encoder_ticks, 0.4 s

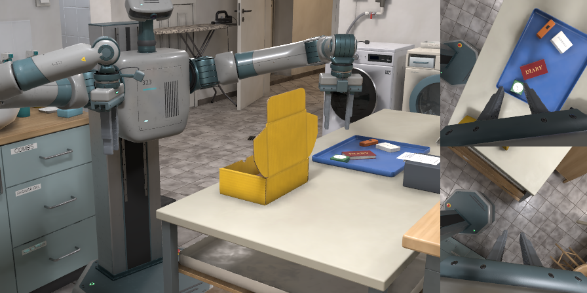R joints 110 71 -84 130 111 -105 21, 411 -367 143, 0 0 -100, 64 -77 0, 35. L joints 106 50 -94 93 -78 103 1, 607 350 123, -7 5 -100, 69 73 -1, 54. Torso joints 529. Base. Camera 1721 -1120 570, -73 63 -28, 66 75 0
3302,2860,1092,3524,3314,856,2292,35,3258,2612,982,3107,1158,3222,2056,54,529,0,0,2048

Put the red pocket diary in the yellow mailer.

3303,2860,1092,3523,3315,855,2292,35,3244,2638,947,2973,1111,3221,2001,54,529,0,0,2048
